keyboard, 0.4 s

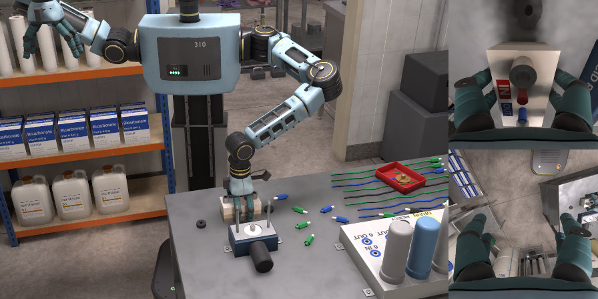R -458 418 1253, 0 100 0, 100 0 -3, 112, tips 19 -66 131, 19 66 131, -19 66 131, -19 -66 131. L 29 893 1174, 0 100 1, 22 0 -98, 67, tips 18 41 131, 19 -41 131, -19 -41 131, -19 41 131. Base. Camera 908, -1 50 87, 100 2 0

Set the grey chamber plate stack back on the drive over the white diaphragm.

L> x22 thumb 0 -13 0 index 0 13 1 middle 0 13 0 ring 0 -13 0
